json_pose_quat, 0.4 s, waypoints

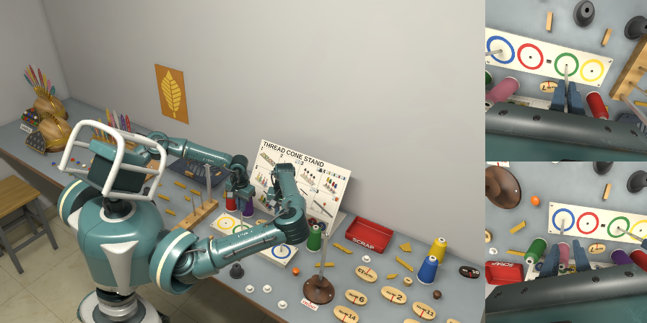R 506 -268 186, 0 0 -100, -35 94 0, 25. L 491 -90 155, 2 0 -100, 0 100 0, 7. Base. Camera -440 -798 1204, 65 49 -58, 59 -81 -2
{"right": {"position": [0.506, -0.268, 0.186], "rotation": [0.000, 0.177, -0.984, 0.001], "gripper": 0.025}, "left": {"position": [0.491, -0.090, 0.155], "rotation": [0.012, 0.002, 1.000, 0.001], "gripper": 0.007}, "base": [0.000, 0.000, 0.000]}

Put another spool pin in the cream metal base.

{"right": {"position": [0.506, -0.268, 0.187]}, "left": {"position": [0.491, -0.090, 0.151], "gripper": 0.000}}
